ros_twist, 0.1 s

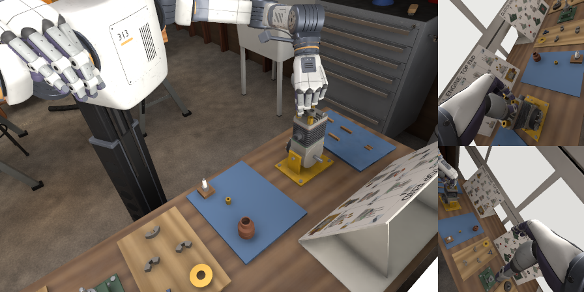R 292 -344 495, 0 0 -100, 100 0 0, 96, tips 15 -12 123, 21 106 124, 4 106 125, -13 107 122, -28 104 102. L 558 61 217, -1 1 -100, -37 93 1, 1, tips 15 -35 124, 16 -59 126, 6 -44 66, -10 -40 59, -21 -40 53. Base. Camera 659 -577 668, -37 65 -67, 91 41 -10

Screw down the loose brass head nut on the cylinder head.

right_twist: {linear: {x: 0.000, y: 0.000, z: 0.000}, angular: {x: 0.00, y: 0.00, z: 0.00}}
right_gripper: {position: 0.096}
right_thumb: {thumb_x: 0.000, thumb_y: 0.000, thumb_z: 0.000}
right_index: {index_x: 0.000, index_y: 0.000, index_z: 0.000}
right_middle: {middle_x: 0.000, middle_y: 0.000, middle_z: 0.000}
right_ring: {ring_x: 0.000, ring_y: 0.000, ring_z: 0.000}
right_little: {little_x: 0.000, little_y: 0.000, little_z: 0.000}
left_twist: {linear: {x: 0.005, y: -0.008, z: 0.001}, angular: {x: -0.04, y: 0.06, z: -2.03}}
left_gripper: {position: 0.000}
left_thumb: {thumb_x: 0.000, thumb_y: 0.000, thumb_z: 0.000}
left_index: {index_x: 0.000, index_y: 0.000, index_z: 0.000}
left_middle: {middle_x: 0.001, middle_y: -0.001, middle_z: -0.028}
left_ring: {ring_x: 0.000, ring_y: 0.000, ring_z: 0.000}
left_little: {little_x: -0.004, little_y: -0.010, little_z: -0.019}
cmd_vel: {linear: {x: 0.000, y: 0.000}, angular: {z: 0.00}}
